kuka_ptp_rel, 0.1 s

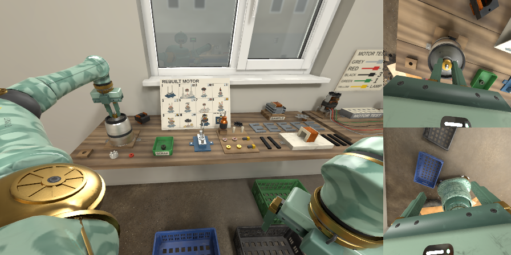R joints 127 11 -100 111 -101 93 -111, 411 13 123, 1 0 -100, 0 -100 0, 110. L joints 79 107 -57 69 127 -111 60, 299 761 161, 6 13 -99, 86 -51 -1, 22. Torso joints 181. Base. Head 50 32. Camera 198 69 455, 55 65 -53, 77 -64 0

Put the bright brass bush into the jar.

R: PTP_REL {A1 0.00, A2 -0.08, A3 0.00, A4 -0.05, A5 0.01, A6 0.02, A7 0.01}
L: PTP_REL {A1 0.00, A2 -0.04, A3 -0.04, A4 -0.12, A5 -0.01, A6 0.04, A7 -0.11}
L: GRIP(0.0)
